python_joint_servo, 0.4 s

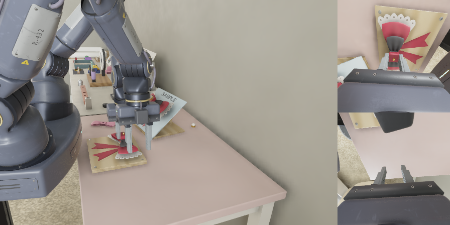R joints 8 32 32 123 -56 56 -36, 360 -147 132, 2 -14 -99, 98 19 0, 42. L joints -22 46 11 122 -50 42 -2, 322 62 68, -3 14 -99, -98 -18 0, 27. Torso joints 507. Base. Camera 310 -743 467, 20 91 -36, 98 -19 5
right.servo_j([0.142, 0.565, 0.564, 2.151, -0.976, 0.970, -0.623])
right.gripper.move(0.042)
left.servo_j([-0.376, 0.800, 0.184, 2.130, -0.880, 0.724, -0.042])
left.gripper.move(0.027)
torso.move(0.507)
base.move(0.000, 0.000, 0.000)

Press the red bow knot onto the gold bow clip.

right.servo_j([0.142, 0.563, 0.565, 2.152, -0.975, 0.971, -0.623])
left.servo_j([-0.374, 0.788, 0.190, 2.133, -0.872, 0.733, -0.049])
left.gripper.move(0.000)
